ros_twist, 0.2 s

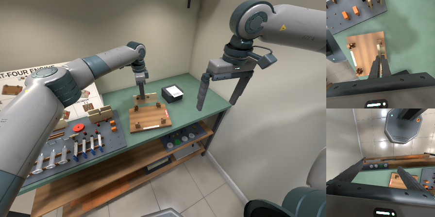R 431 -297 272, 0 0 -100, 0 100 0, 128. L 732 -36 128, -1 0 -100, 100 0 -1, 7. Base. Head -13 43. Camera 137 -22 578, 71 -17 -69, -23 -97 0

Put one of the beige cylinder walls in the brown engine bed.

right_twist: {linear: {x: 0.000, y: 0.002, z: 0.001}, angular: {x: 0.00, y: 0.00, z: 0.00}}
right_gripper: {position: 0.128}
left_twist: {linear: {x: 0.003, y: -0.019, z: -0.012}, angular: {x: 0.00, y: 0.00, z: 0.00}}
left_gripper: {position: 0.000}
cmd_vel: {linear: {x: 0.000, y: 0.000}, angular: {z: 0.00}}
head: {pan: 0.00, tilt: 0.00}
